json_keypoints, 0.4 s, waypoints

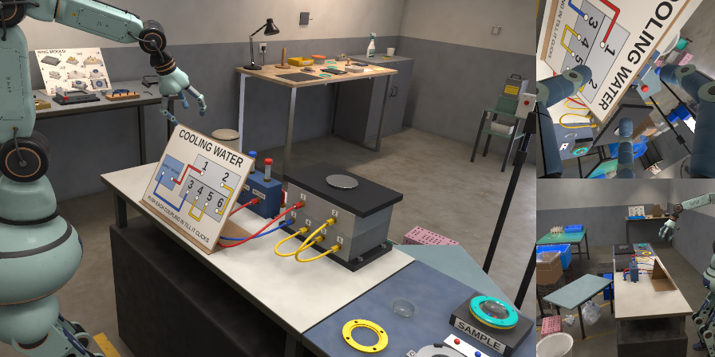R 418 -107 1229, 44 1 -90, 90 1 44, 81, tips 0 -48 146, 42 24 147, -42 24 147. Base. Camera -312 -1240 1612, 64 66 -40, 74 -67 7
{"arm": {"points": [364.9, -108.0, 1336.7, 372.8, -107.5, 1206.8, 463.4, -106.2, 1251.5], "thumb": [0.0, -48.3, 146.4], "index": [42.2, 24.3, 146.9], "middle": [-41.9, 24.3, 146.7]}, "base": [0.0, 0.0, 0.000]}

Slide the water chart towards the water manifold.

{"arm": {"points": [354.8, -109.0, 1338.2, 366.9, -108.1, 1208.6, 455.6, -106.9, 1256.0], "index": [41.5, 24.4, 146.4], "middle": [-41.8, 24.3, 146.7]}, "base": [-0.1, 0.0, 0.000]}
